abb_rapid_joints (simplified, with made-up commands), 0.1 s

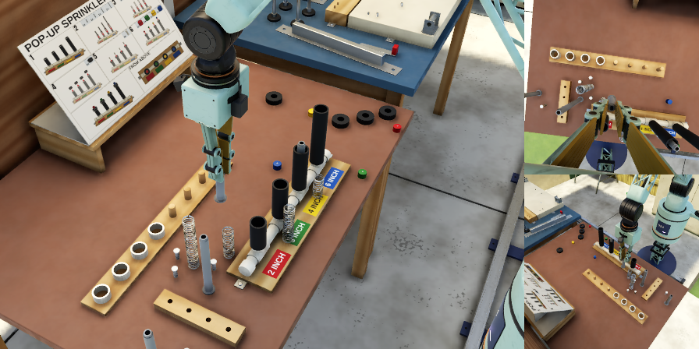R joints -4 34 107 -1 38 5, 769 53 237, 2 -1 -100, 0 -100 1, 18. Torso joints 165. Camera 251 834 1109, 34 -64 -69, -88 -47 0
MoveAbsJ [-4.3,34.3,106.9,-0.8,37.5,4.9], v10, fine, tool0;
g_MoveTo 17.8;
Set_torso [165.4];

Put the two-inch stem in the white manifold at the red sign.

MoveAbsJ [-5.1,31.0,111.6,-0.5,37.5,5.4], v300, fine, tool0;
g_MoveTo 15.3;
